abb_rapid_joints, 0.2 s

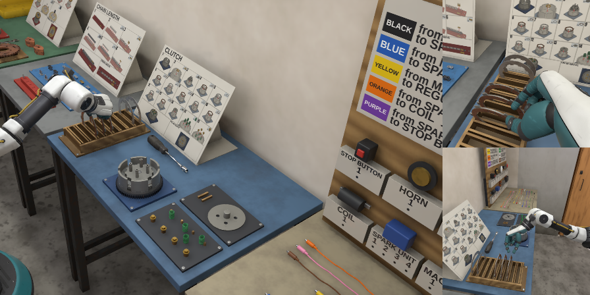R joints 16 30 103 54 -70 26, 532 -272 999, 5 59 -80, 100 -9 0, 3, tips 15 34 124, 16 60 125, 6 44 74, -10 40 66, -22 39 59. Torso joints 432. Base. Camera -190 -1542 1852, 61 56 -57, 71 -70 7
MoveAbsJ [15.6,30.4,102.6,53.6,-70.5,26.3], vmax, fine, tool0;
g_MoveTo 2.9;
Set_thumb [15.2,33.8,123.8];
Set_index [15.6,59.9,125.1];
Set_middle [6.2,43.5,73.9];
Set_ring [-10.2,39.8,66.0];
Set_little [-21.6,38.9,59.3];
Set_torso [431.6];
Set_base [0.0,0.0,0.0];

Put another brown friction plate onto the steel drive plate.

MoveAbsJ [15.2,30.8,102.5,54.4,-69.6,26.1], vmax, fine, tool0;
g_MoveTo 3.1;
Set_thumb [15.8,33.0,124.1];
Set_index [15.4,59.9,125.1];
Set_middle [6.0,43.9,73.5];
Set_ring [-10.3,40.5,65.3];
Set_little [-21.3,38.8,59.3];
